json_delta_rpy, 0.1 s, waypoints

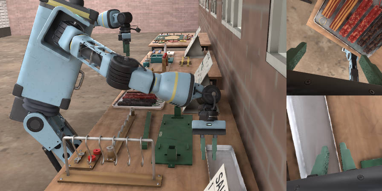R 493 -647 63, -13 -40 -91, -95 31 0, 24. L 365 366 275, -1 2 -100, 0 -100 -2, 110. Base. Camera 109 -1550 576, 17 94 -29, 98 -19 -4

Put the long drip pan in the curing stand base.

{"right": {"position": {"x": -1.0, "y": -4.9, "z": -10.0}, "rotation": {"roll": 0.3, "pitch": -0.3, "yaw": 0.1}}, "left": {"position": {"x": 0.8, "y": -0.1, "z": -0.3}, "rotation": {"roll": -0.1, "pitch": -0.5, "yaw": -0.4}}, "base": {"forward": -0.4, "left": 0.0, "turn_left": 0.0}}
